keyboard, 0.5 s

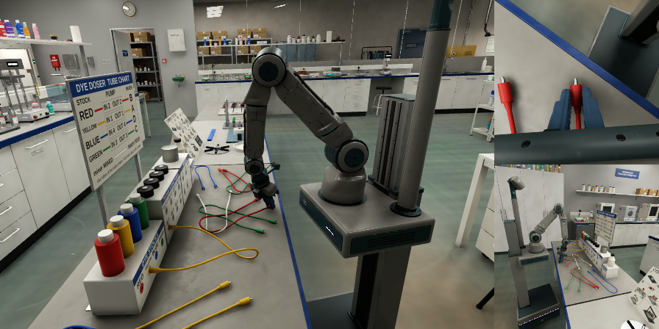R 79 576 1052, 29 92 26, 66 0 -75, 14. Base. Camera 599, -1 35 94, 100 3 0

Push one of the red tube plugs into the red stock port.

> a15 r65 s36 q9 x14
